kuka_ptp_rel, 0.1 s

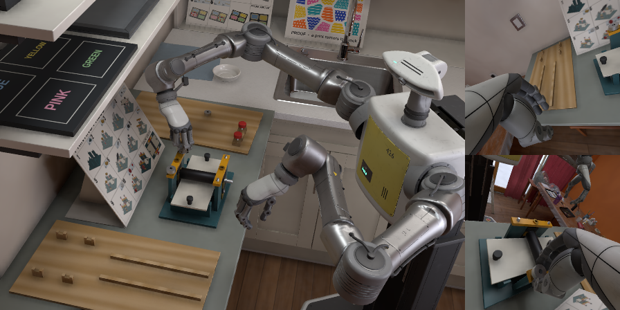R joints 87 75 -81 84 139 -81 -80, 620 -350 144, 1 0 -100, -24 97 0, 24, tips 16 32 134, 25 75 135, 7 70 135, -11 43 71. L joints 83 50 -63 140 62 -101 101, 526 59 183, 0 -1 -100, -100 2 0, 30, tips 15 -28 134, 25 -74 135, 7 -73 135, -11 -74 131. Torso joints 727. Base. Camera 1001 1096 1235, -29 -75 -60, -95 32 6

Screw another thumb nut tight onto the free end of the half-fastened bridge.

R: PTP_REL {A1 0.17, A2 2.18, A3 -0.61, A4 3.37, A5 -1.14, A6 5.20, A7 6.15}
R: GRIP(3.1)
R: SET_thumb({thumb_x 0.2, thumb_y 3.2, thumb_z -1.4})
R: SET_index({index_x 0.1, index_y -1.5, index_z -0.7})
R: SET_middle({middle_x -0.5, middle_y -1.3, middle_z -1.0})
L: PTP_REL {A1 0.00, A2 0.04, A3 0.02, A4 0.09, A5 0.02, A6 -0.02, A7 0.05}
SET_base({forward 0.5, left -0.3, turn_left -0.02})
